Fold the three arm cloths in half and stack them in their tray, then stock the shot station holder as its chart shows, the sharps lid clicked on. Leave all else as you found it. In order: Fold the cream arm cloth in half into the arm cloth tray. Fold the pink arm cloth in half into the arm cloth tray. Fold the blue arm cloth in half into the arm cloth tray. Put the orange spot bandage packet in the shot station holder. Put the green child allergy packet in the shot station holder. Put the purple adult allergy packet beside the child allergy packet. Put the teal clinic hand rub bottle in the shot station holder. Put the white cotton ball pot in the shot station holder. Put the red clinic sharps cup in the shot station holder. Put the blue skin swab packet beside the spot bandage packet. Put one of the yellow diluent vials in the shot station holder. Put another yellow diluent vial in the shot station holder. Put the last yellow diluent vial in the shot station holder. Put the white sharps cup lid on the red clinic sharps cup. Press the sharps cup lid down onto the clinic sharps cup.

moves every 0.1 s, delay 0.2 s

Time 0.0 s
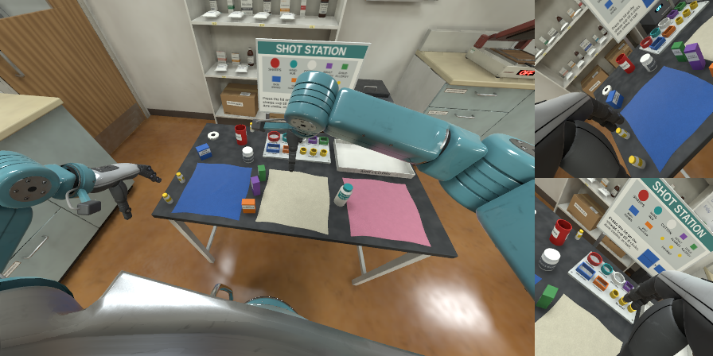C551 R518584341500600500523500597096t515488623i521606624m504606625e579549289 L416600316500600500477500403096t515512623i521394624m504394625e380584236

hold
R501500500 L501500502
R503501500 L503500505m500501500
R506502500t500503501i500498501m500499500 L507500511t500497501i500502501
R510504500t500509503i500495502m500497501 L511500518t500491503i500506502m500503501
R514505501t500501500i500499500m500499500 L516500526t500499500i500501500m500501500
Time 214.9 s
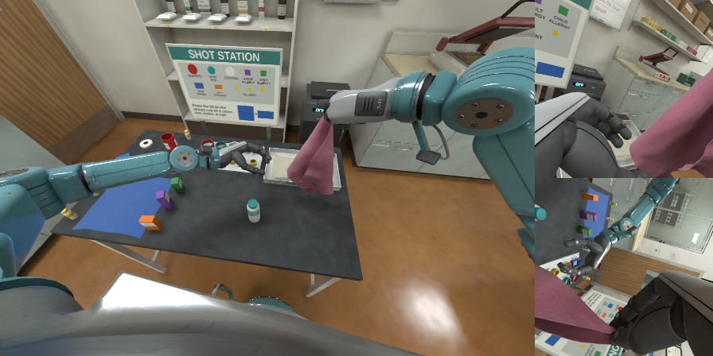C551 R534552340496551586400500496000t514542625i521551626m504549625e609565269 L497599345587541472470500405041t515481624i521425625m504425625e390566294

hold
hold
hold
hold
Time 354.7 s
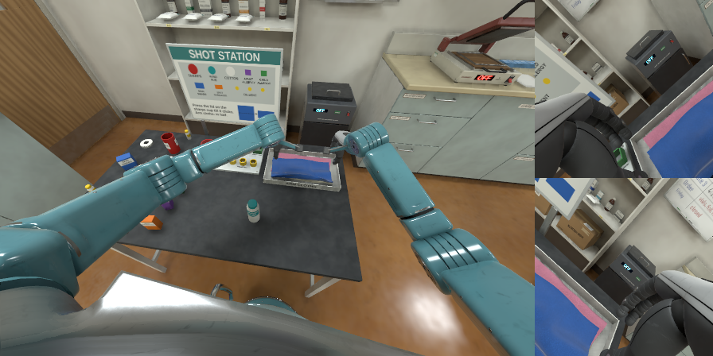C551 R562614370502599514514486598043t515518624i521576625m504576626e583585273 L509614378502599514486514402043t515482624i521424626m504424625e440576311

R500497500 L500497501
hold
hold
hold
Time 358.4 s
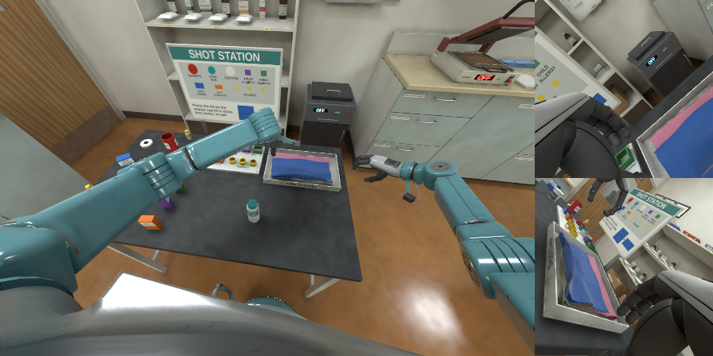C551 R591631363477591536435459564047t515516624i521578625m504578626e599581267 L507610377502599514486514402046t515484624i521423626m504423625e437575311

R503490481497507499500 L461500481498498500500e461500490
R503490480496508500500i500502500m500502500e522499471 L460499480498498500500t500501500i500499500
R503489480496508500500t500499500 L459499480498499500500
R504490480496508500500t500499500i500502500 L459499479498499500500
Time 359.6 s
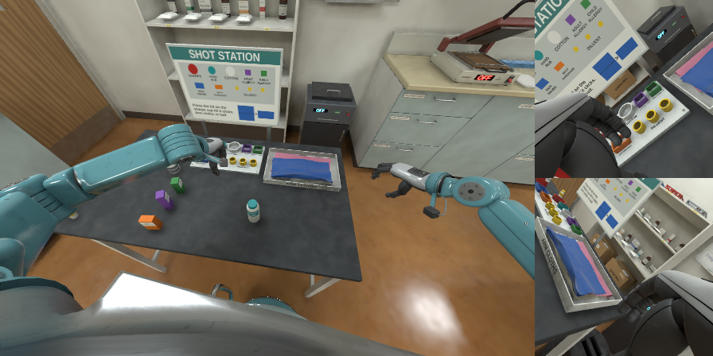C551 R596619340490596526459472587055t515512624i521582625m504582626e621578235 L460609353501600507492507401048t515485624i521422626m504422625e390570291

R504490480496508500500 L460499479498499500500
R504490480496508500500 L460498479498499500500
R504490481496508499500i500501500 L459498479498498500500
R504490480496509499500t500498500i500502500m501501500 L459499480498498500500t501501500i500499500
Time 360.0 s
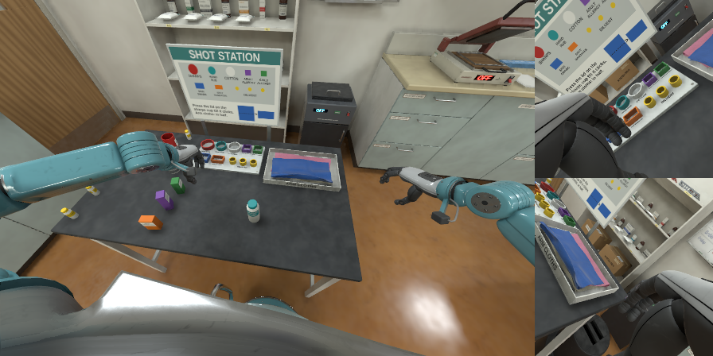C551 R598615331494597522471478593059t515510624i521584625m504584626e624574228 L441609343500600504494504400048t515485624i521422626m504421625e376557279

R504490479495509500500 L460501480498499500500
R506490477495509500500t500499500i500501500m500501500 L462503480498499500500t500501500
R508490471495510500500 L466508480
R509490466495511500500 L470514481499499501500
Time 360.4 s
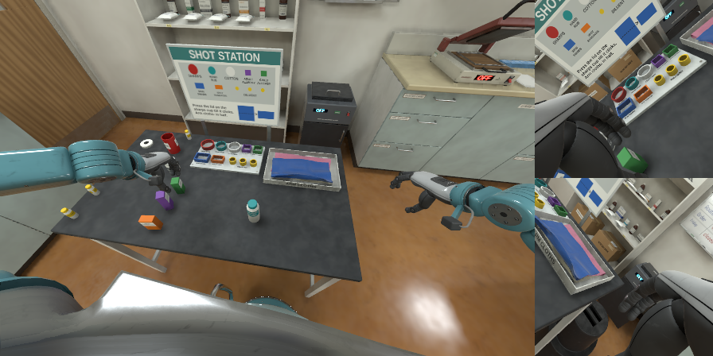C551 R600611322497599516483483597061t515508624i521585625m504585625e628569222 L424608335500600502496502400049t515485624i521421626m504421625e368535266

R509490461495512500500 L474520481499499501500
R510490459495513500500 L476522482
R508490460494513500500e506404491 L477522483500499500500
R507491463494512501500e496411499 L479521484
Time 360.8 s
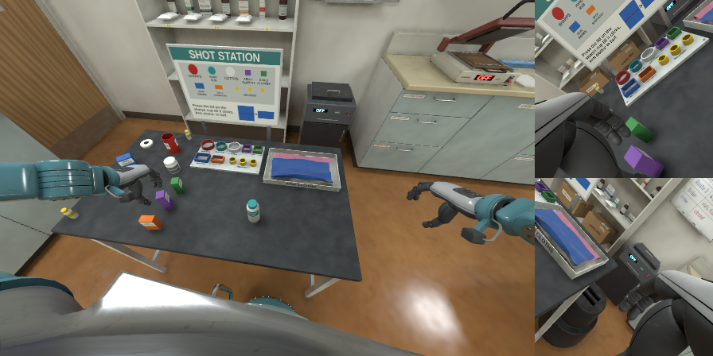C551 R603607308500599510499490599062t515508624i521586625m504585625e632555212 L411614327500600500497500400049t515485624i521421626m504421625e368523260

R508492467495511501500 L482518486500499500500
R508493473496509501500 L486514489
R506496481498506501500 L491510492
R503498488498504500500 L494506495
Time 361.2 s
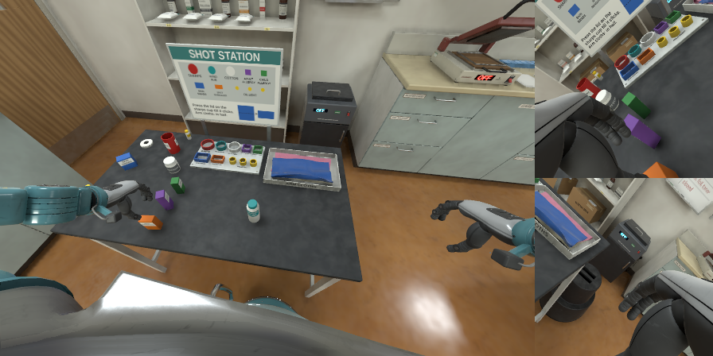C551 R607603292500600503516497599062t515508624i521586625m504585625e632520209 L402622320500600500498500400049t515486624i521421626m504421625e368522257

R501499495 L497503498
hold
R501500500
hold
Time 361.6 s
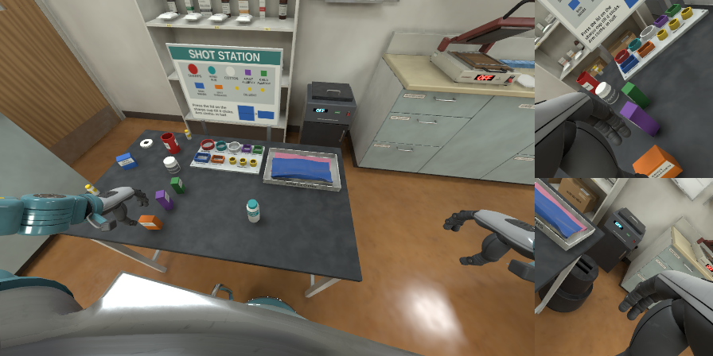C551 R608601286500600500522500597062t515508624i521586625m504585625e629514207 L399625317500600500498500400049t515486624i521421626m504421625e368523256

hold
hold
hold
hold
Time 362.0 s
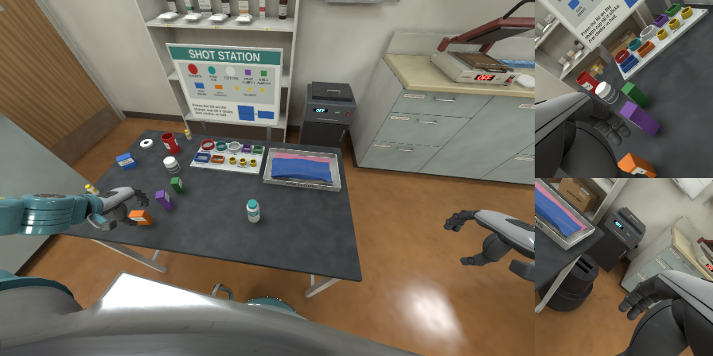C551 R608601286500600500522500597062t515508624i521586625m504585625e629514207 L399625317500600500498500400049t515486624i521421626m504421625e368523256

L498501501500499500500
L496501502
L493501503
L490501504
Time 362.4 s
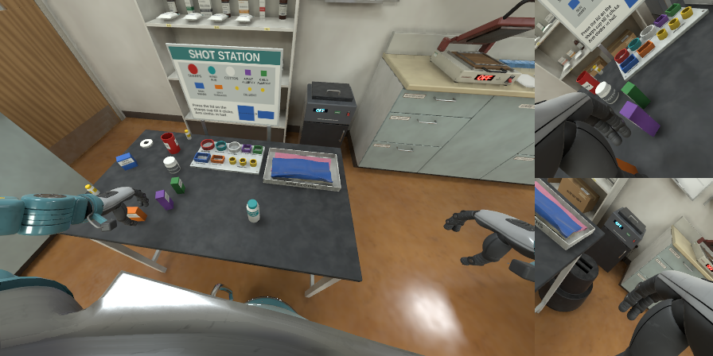C551 R609601286500600500522500597062t515508624i521586625m504585625e629514207 L399625317500600500499500400049t515486624i521421626m504421625e368523256

L486502506
L483503508t500499500i500501500
L480505510500499500500m500501500
L479506510m501500500
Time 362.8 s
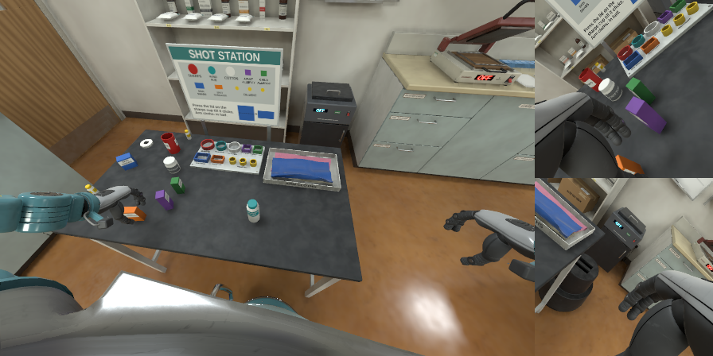C551 R608601286500600500522500597062t515508624i521586625m504585625e629514207 L395626319500600500499500400049t515486624i521421626m504421625e368523256

L482510508m500501500
L488515506i500501500
L494519503t500499500m500501500
L498519501
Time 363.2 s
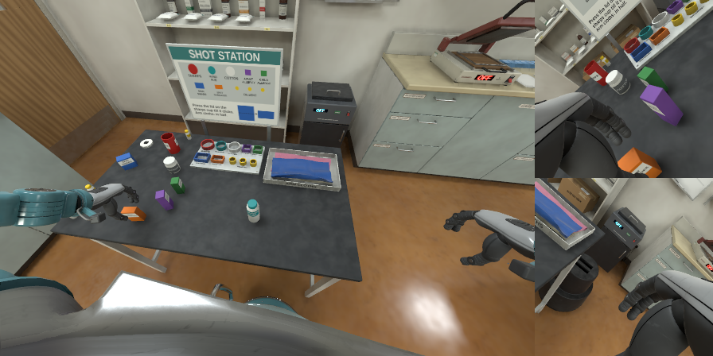C551 R608601286500600500522500597062t515508624i521586625m504585625e629514207 L387629323500600500500500400048t515485624i521422626m504421625e368524257

L500517500
L501514500i500501500
L501509500m500501500
L500505500
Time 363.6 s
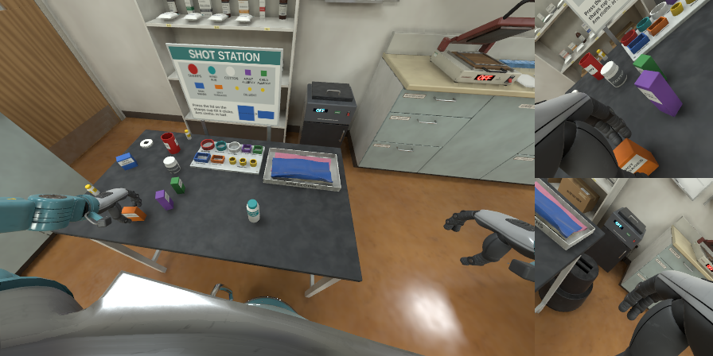C551 R608601286500600500522500597062t515508624i521586625m504585625e629514207 L385635324500600500500500400047t515484624i521422626m504422625e367531259

L499503500
hold
hold
hold
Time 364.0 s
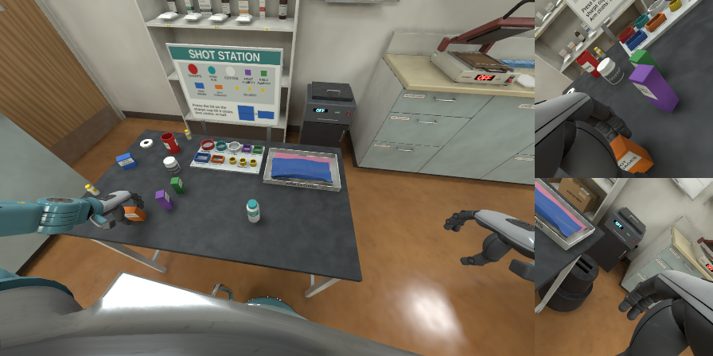C551 R608601286500600500522500597062t515508624i521586625m504585625e629514207 L386639324500600500500500400046t515484624i521423626m504423625e367533260

L499500500t500498500i500502500
L497500501t500493499i500505499m500502499
L493500503500499500500t500496500i500503500m500504500
L491499504t500497500i500503500m500502500
L492500503500499500500i500501500
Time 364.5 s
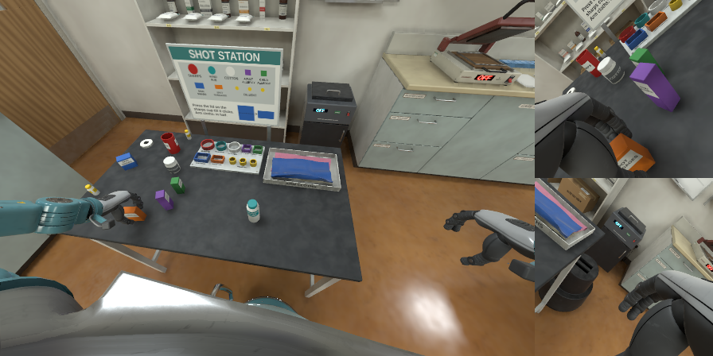C551 R608601286500600500522500597062t515508624i521586625m504585625e629514207 L385639324500600500500500400042t515482624i521426625m504423625e367533260

L494500502i500501500
Lt500495499i500504499m500502500
Lt500499500i500501500m499500500
Lt500496500i500503500m500501500
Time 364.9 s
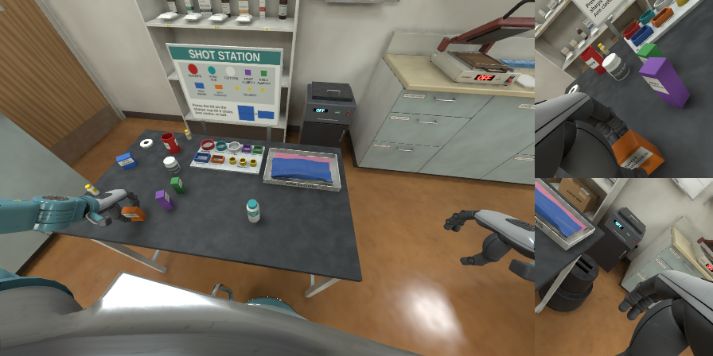C551 R608601286500600500522500597062t515508624i521586625m504585625e629514207 L382639325500600500502500400037t515479624i521428625m504426625e367533260

Lt500502500i500498500m500501500
Lt500502500i500498500
Lt500497500i500504500m500504500
Lt500496500i500504500m500504500
Li500504500m500504500
Lt500497500i500504500m500504500
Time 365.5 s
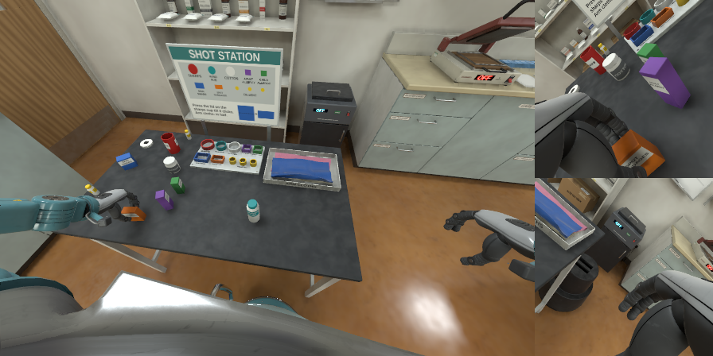C551 R608601286500600500522500597062t515508624i521586625m504585625e629514207 L382639325500600500502500400033t515477624i521430625m504428625e367533260

Lt500497500i500504500m500504500
Li500504500m500504500
Lt499502500i500499500m500504500
Lm500504500
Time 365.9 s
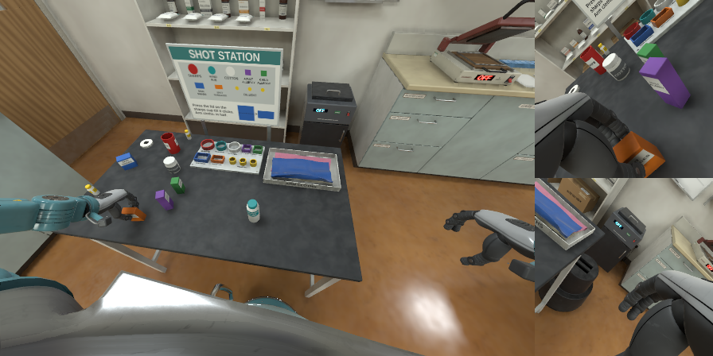C551 R608601286500600500522500597062t515508624i521586625m504585625e629514207 L382639325500600500502500400023t516473624i521435625m504434625e367533260

Lt500498500i500502500m500499500
Lt501492499i500505499m500499500
Lt501490498i499506498m500500499
Lt500493498m500502499
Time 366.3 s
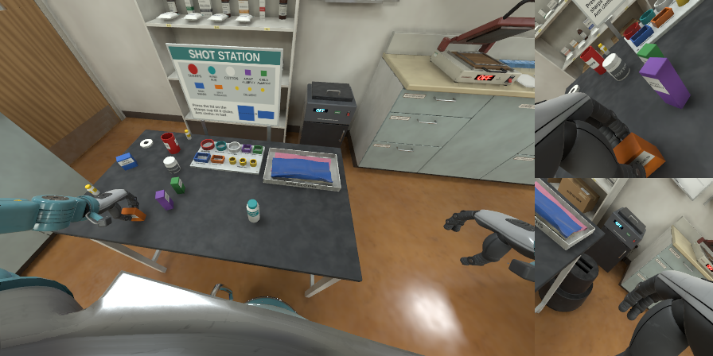C551 R608601286500600500522500597062t515508624i521586625m504585625e629514207 L382639325500600500502500400022t515473624i521436625m504436625e367533260

Lt500493498i500506499m500503499
Li500506499
hold
Lt501493499
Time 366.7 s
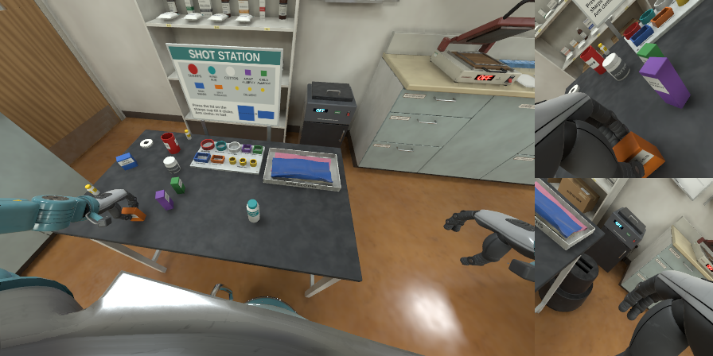C551 R608601286500600500522500597062t515508624i521586625m504585625e629514207 L382639325500600500502500400020t515471624i521437625m504436625e367533260

hold
hold
L500498500
L500494500
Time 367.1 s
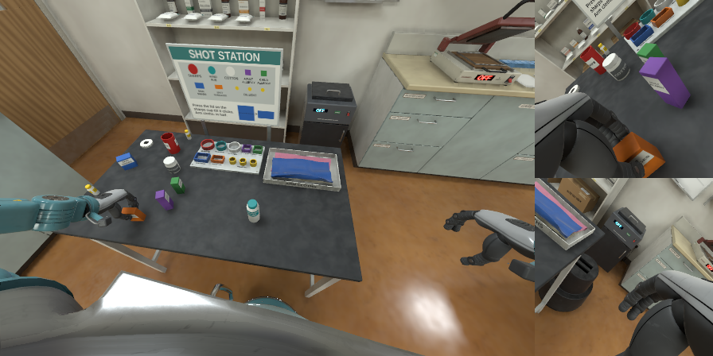C551 R608601286500600500522500597062t515508624i521586625m504585625e629514207 L382639325500600500502500400020t515472624i521437625m504436625e367533260

L500489500
L500484500
L500479500
L500474500
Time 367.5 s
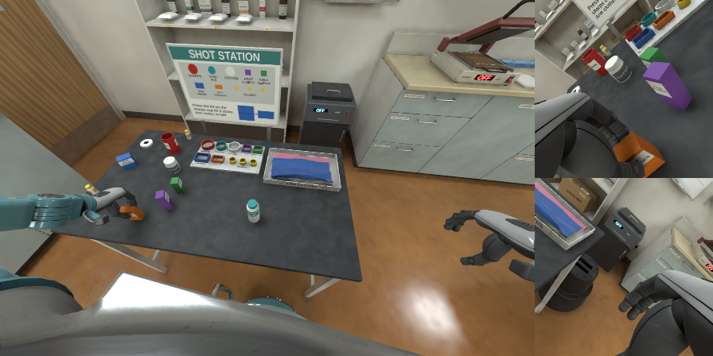C551 R608601286500600500522500597062t515508624i521586625m504585625e629514207 L382636325500600500502500400020t515472624i521437625m504436625e367531260

L501470501
L502468503500499500500
L507471507
L511476512500498500500
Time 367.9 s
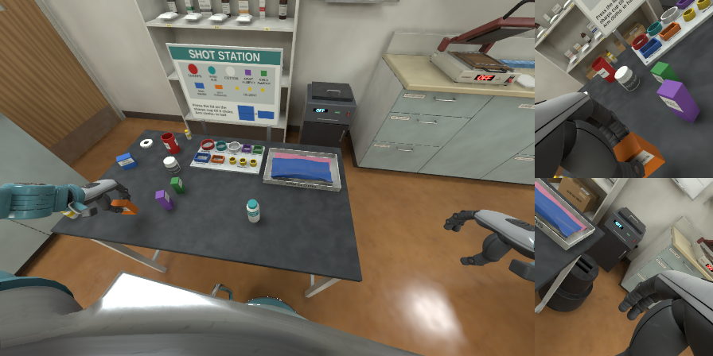C551 R608601286500600500522500597062t515508624i521586625m504585625e629514207 L382625326500600500502500400020t515472624i521437625m504436625e368523257

L517484517500497500500
L522490522500497500500
L526495525500497500500
L528498527500496499500
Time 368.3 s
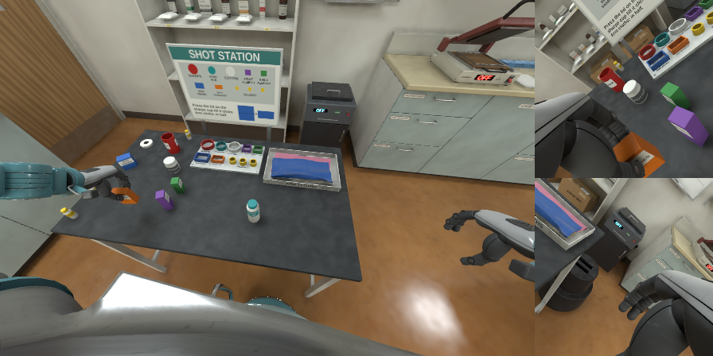C551 R608601286500600500522500597062t515508624i521586625m504585625e629514207 L387616331500600500505500400020t515472624i521437625m504436625e370515260

L529499528500496499500
L528499529501496500500
L528498529501496500500
L528498528501496500500
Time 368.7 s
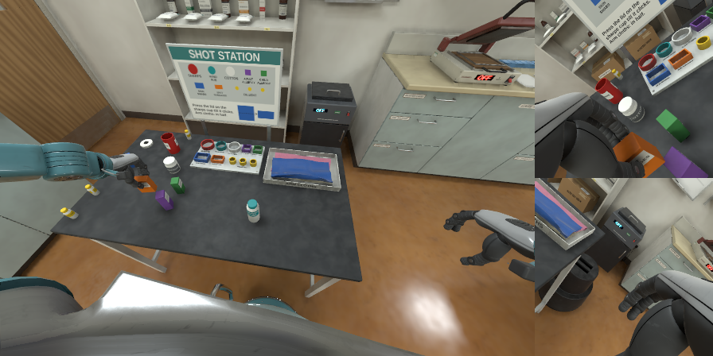C551 R608601286500600500522500597062t515508624i521586625m504585625e629514207 L399615342500600500511500401020t515472624i521437625m504436625e370522267

L527499527500496500500e510582508
L526499527500496500500e519571515
L525499525500497500500
L522499520500497500500
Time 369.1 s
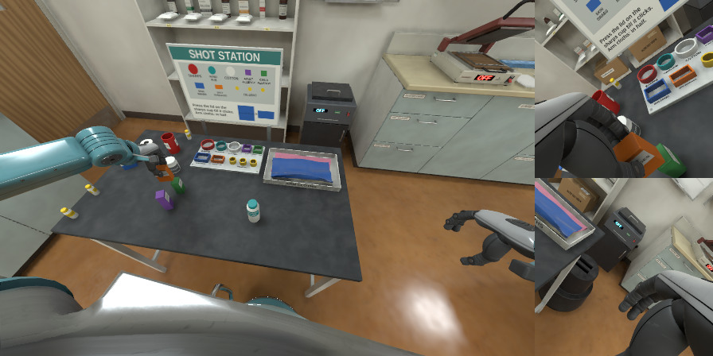C551 R608601286500600500522500597062t515508624i521586625m504585625e630514207 L410614354501600500517500401020t515472624i521437625m504436625e371551270

L518499516
L514500513501498501500
L509500509
L505500506
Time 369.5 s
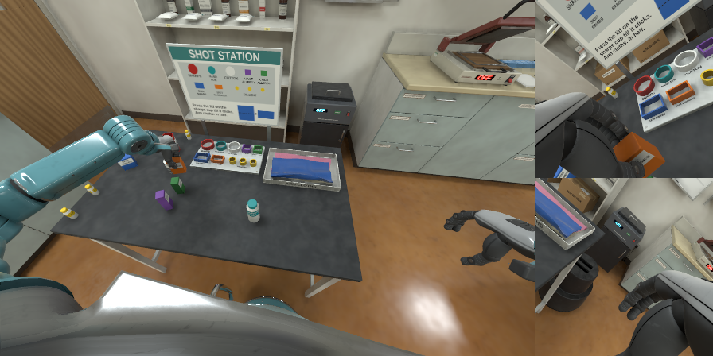C551 R608601286500600500522500597062t515508624i521586625m504585625e629514207 L419614362500600499520499402020t515472624i521437625m504436625e380568278

L502500503
hold
hold
B500501499
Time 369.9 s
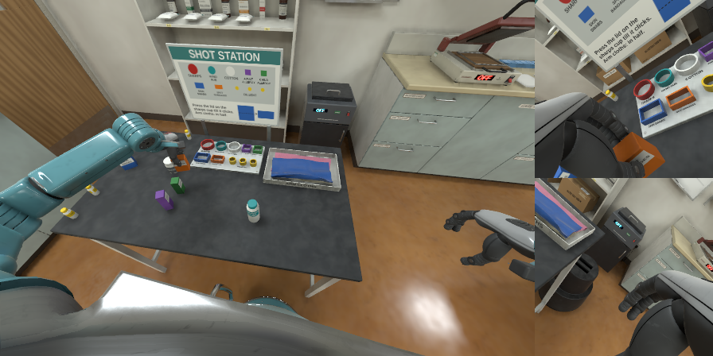C551 R608601286500600500522500597062t515508624i521586625m504585625e629514207 L421614364500600500521500402020t515472624i521437625m504436625e383571281

B500507491
B500518475
B501531458
B501541445
B502547437
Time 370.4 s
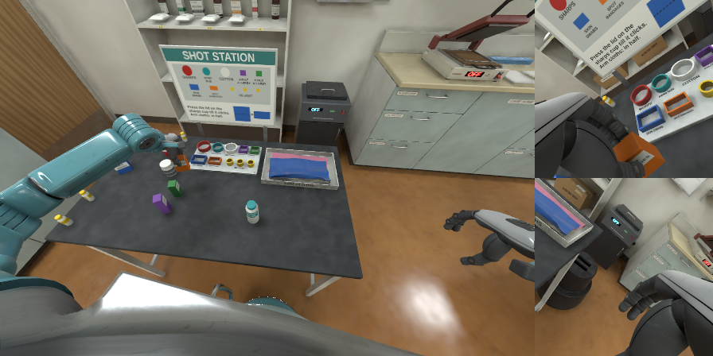C551 R604601288500600500524500597062t515508624i521586625m504585625e626513210 L418613368499600500520500402020t515472624i521437625m504436625e379570283

B502548434
B502546437
B502540446
B501530459
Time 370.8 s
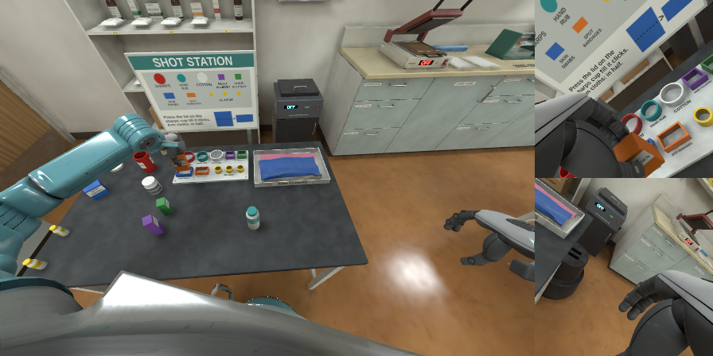C552 R609603284500600500525500597062t515508624i521586625m504585625e631516206 L424616367500600500518500402020t515472624i521437625m504436625e385573281

B501518474
hold
hold
hold
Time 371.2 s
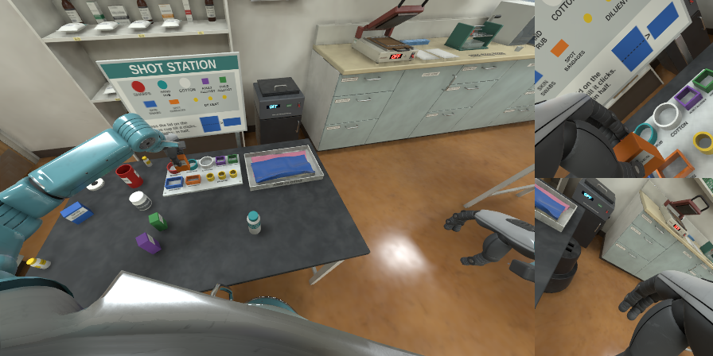C551 R610602284500600500523500597062t515508624i521586625m504585625e631515205 L423615363500600500520500402020t515472624i521437625m504436625e385572280

hold
L499500500
hold
hold
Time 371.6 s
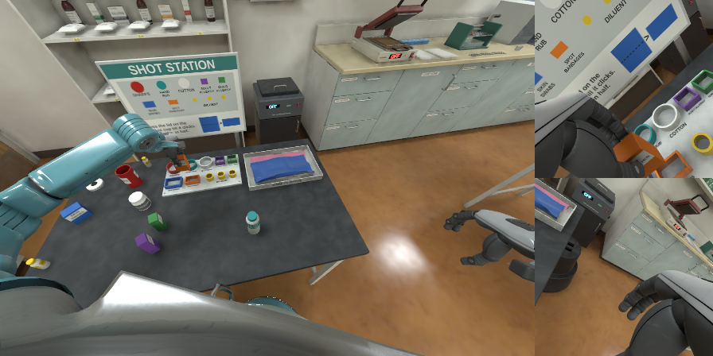C551 R610603284500600500523500597062t515508624i521586625m504585625e631515205 L423615363500600500521500402020t515472624i521437625m504436625e384572280

L500502500
L500504501
L501508502499500500500
L501512502
L501516503499500500500
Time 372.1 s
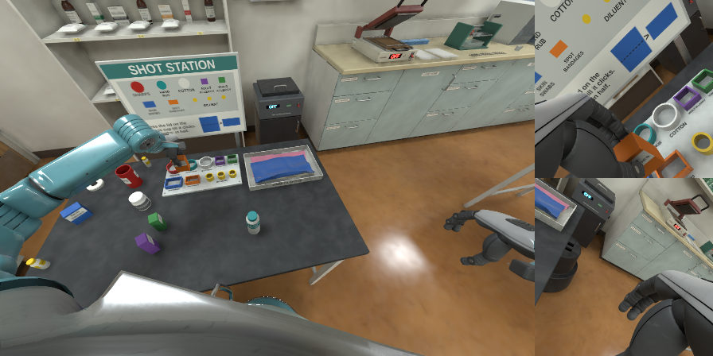C551 R610603284500600500523500597062t515508624i521586625m504585625e631515205 L423616363500600500521500402020t515472624i521437625m504436625e384572280

L501519503498500499500
L502521504498500499500
L502521504498500500500
L502518503
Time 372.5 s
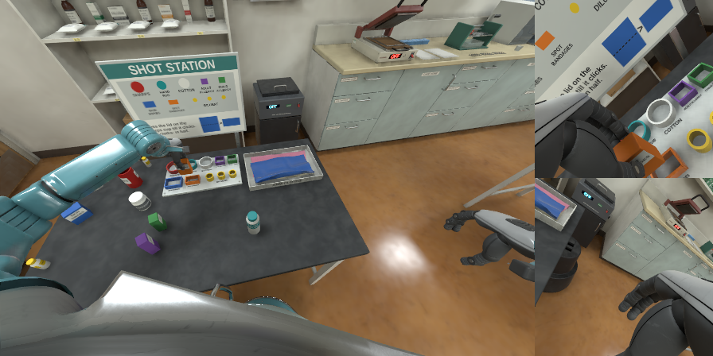C551 R610603284500600500523500597062t515508624i521586625m504585625e631515205 L423622364500600498521498402020t515472624i521437625m504436625e387575280

L501514503499500500500
L500509502
L500505501
hold
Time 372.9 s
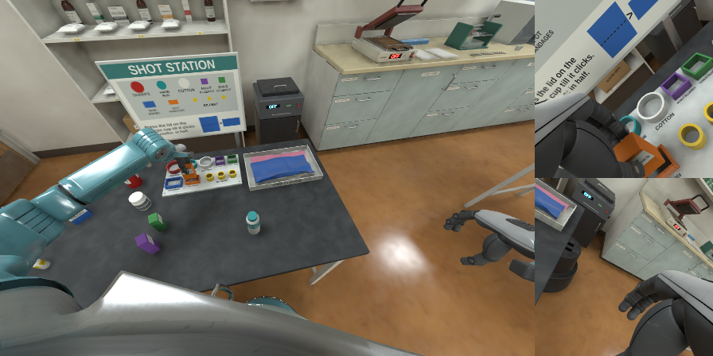C551 R610603284500600500523500597062t515508624i521586625m504585625e631515205 L424630365500600496521496402020t515472624i521437625m504436625e390579281

L500501500
Lt502492498m500502500
hold
hold
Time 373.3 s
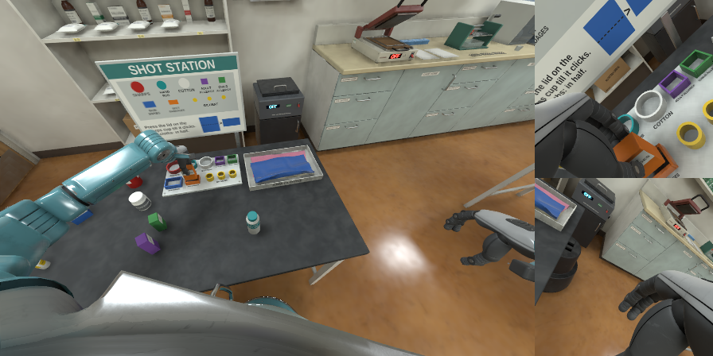C551 R610603284500600500523500597062t515508624i521586625m504585625e631515205 L424631366500600495521495402020t515472624i521437625m504436625e390579281

L500501500
L501502500
L501503500500499500500
L500504500
